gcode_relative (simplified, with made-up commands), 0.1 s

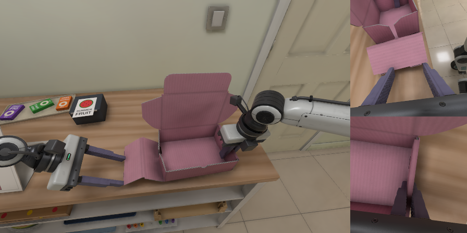R 468 -139 17, 13 13 -98, 29 -95 -8, 9. L 359 203 42, 24 -66 -71, -96 -24 -11, 68. Base. Head 6 45. Camera 151 8 503, 71 7 -70, 10 -99 0

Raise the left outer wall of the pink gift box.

T1 G91 G1 X-0.1 Y0.1 Z0.0 A-0.6 B-0.3 C0.1 S0.0
T2 G91 G1 X1.8 Y-4.0 Z5.4 A1.4 B-1.4 C-2.3 S68.2
